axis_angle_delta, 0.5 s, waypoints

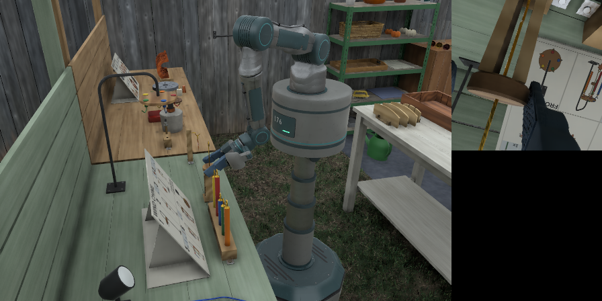R 551 20 941, 74 -30 -60, 37 93 -1, 72. Base. Camera 1190 1118 1676, -49 -75 -45, -83 56 -2

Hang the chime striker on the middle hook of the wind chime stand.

position: -0.1 0.0 0.1; rotation: -0.03 -1.00 -0.02 0.5; gripper: 5.3
base: 0.0 0.0 0.0
